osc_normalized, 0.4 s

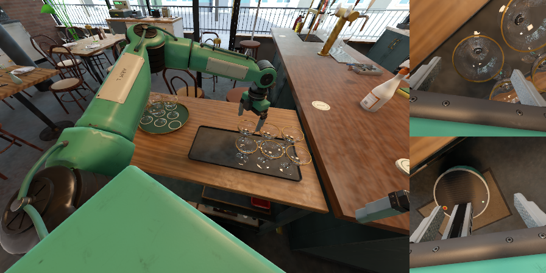R 350 -223 281, 0 -1 -100, 0 -100 1, 110. L 646 132 151, 0 0 -100, -50 -86 0, 110. Base. Camera 144 49 564, 56 36 -74, 53 -85 -1

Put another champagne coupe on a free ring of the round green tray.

[0.000, 0.000, 0.000, 0.000, 0.000, 0.000, -1.00, 0.001, -0.005, -0.028, -0.011, -0.004, 0.015, -1.00, 0.000, 0.000, 0.000]
